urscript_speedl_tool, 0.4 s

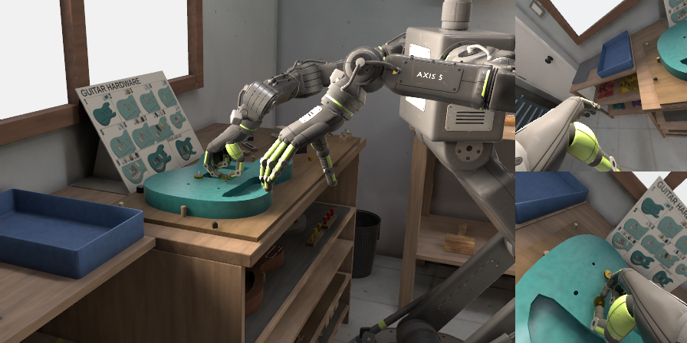R -73 432 1352, 10 99 -3, -92 10 38, 8, tips 18 30 107, 18 61 108, 7 45 64, -10 43 57, -22 41 52. L 78 311 971, 0 100 -1, 99 0 14, 96, tips 15 12 123, 21 -106 124, 4 -106 125, -13 -107 122, -28 -104 102. Base. Camera 496, 0 29 96, 100 -1 0

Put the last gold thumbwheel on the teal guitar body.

speedl(in_tool([-0.001, 0.002, 0.021, 0.00, 0.00, 0.00]), a=5) # right
rq_move(255) # right
set_thumb([0.000, 0.000, 0.000]) # right
set_index([0.003, -0.002, 0.000]) # right
set_middle([0.000, 0.000, 0.000]) # right
set_ring([0.000, 0.000, 0.000]) # right
set_little([0.000, 0.000, 0.000]) # right
speedl(in_tool([0.000, 0.000, 0.000, 0.00, 0.00, 0.00]), a=5) # left
rq_move(0) # left
set_thumb([0.000, 0.000, 0.000]) # left
set_index([0.000, 0.000, 0.000]) # left
set_middle([0.000, 0.000, 0.000]) # left
set_ring([0.000, 0.000, 0.000]) # left
set_little([0.000, 0.000, 0.000]) # left
set_base([0.000, 0.000, 0.000])
